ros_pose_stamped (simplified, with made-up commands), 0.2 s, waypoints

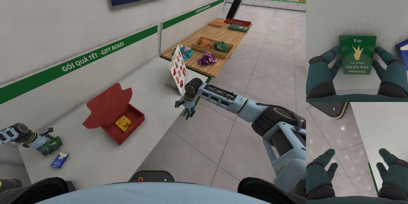R 502 -202 136, -1 0 -100, 86 51 -1, 95, tips 19 -55 131, 19 56 131, -19 56 131, -19 -56 131. L 314 661 18, 1 0 -100, -70 -71 -1, 76, tips 19 48 132, 19 -44 133, -19 -44 132, -19 45 133. Base. Head 0 52. Camera 129 2 710, 61 0 -79, 0 -100 0
right_pose: {position: {x: 0.5017, y: -0.2017, z: 0.1356}, orientation: {x: -0.493, y: -0.870, z: 0.001, w: 0.004}}
right_gripper: {position: 0.0950}
right_thumb: {thumb_x: 0.0187, thumb_y: -0.0554, thumb_z: 0.1309}
right_index: {index_x: 0.0186, index_y: 0.0557, index_z: 0.1312}
right_middle: {middle_x: -0.0186, middle_y: 0.0558, middle_z: 0.1312}
right_ring: {ring_x: -0.0186, ring_y: -0.0557, ring_z: 0.1311}
left_pose: {position: {x: 0.3136, y: 0.6606, z: 0.0178}, orientation: {x: -0.926, y: 0.379, z: -0.003, w: 0.003}}
left_gripper: {position: 0.0756}
left_thumb: {thumb_x: 0.0187, thumb_y: 0.0477, thumb_z: 0.1324}
left_index: {index_x: 0.0186, index_y: -0.0441, index_z: 0.1328}
left_middle: {middle_x: -0.0186, middle_y: -0.0442, middle_z: 0.1323}
left_ring: {ring_x: -0.0186, ring_y: 0.0450, ring_z: 0.1328}
base: {forward: 0.0000, left: 0.0000, turn_left: 0.000}
head: {pan: 0.000, tilt: 0.907}

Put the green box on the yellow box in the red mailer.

right_pose: {position: {x: 0.5019, y: -0.2024, z: 0.1357}, orientation: {x: -0.492, y: -0.871, z: 0.004, w: 0.001}}
right_gripper: {position: 0.0951}
right_index: {index_x: 0.0186, index_y: 0.0565, index_z: 0.1310}
right_middle: {middle_x: -0.0186, middle_y: 0.0566, middle_z: 0.1311}
right_ring: {ring_x: -0.0186, ring_y: -0.0566, ring_z: 0.1309}
left_pose: {position: {x: 0.3139, y: 0.6604, z: 0.0173}, orientation: {x: -0.926, y: 0.379, z: -0.003, w: 0.004}}
left_gripper: {position: 0.0917}
left_thumb: {thumb_x: 0.0187, thumb_y: 0.0543, thumb_z: 0.1319}
left_index: {index_x: 0.0186, index_y: -0.0546, index_z: 0.1309}
left_middle: {middle_x: -0.0186, middle_y: -0.0549, middle_z: 0.1308}
left_ring: {ring_x: -0.0186, ring_y: 0.0538, ring_z: 0.1315}
base: {forward: 0.0004, left: -0.0002, turn_left: 0.000}
head: {pan: -0.002, tilt: 0.907}
